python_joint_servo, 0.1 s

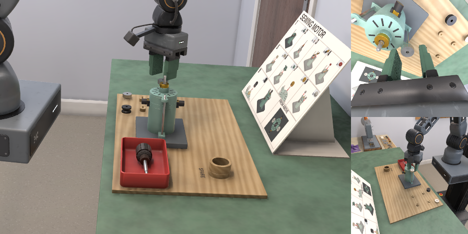R joints -21 17 113 0 50 149, 440 145 956, 0 0 -100, -78 62 1, 36. Torso joints 482. Base. Camera 505 -1205 1409, -2 92 -39, 99 5 8
arm.servo_j([-0.364, 0.300, 1.976, 0.007, 0.868, 2.603])
arm.gripper.move(0.036)
torso.move(0.482)
base.move(0.000, 0.000, 0.000)

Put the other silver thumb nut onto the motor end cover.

arm.servo_j([-0.450, 0.259, 1.971, 0.006, 0.915, 2.310])
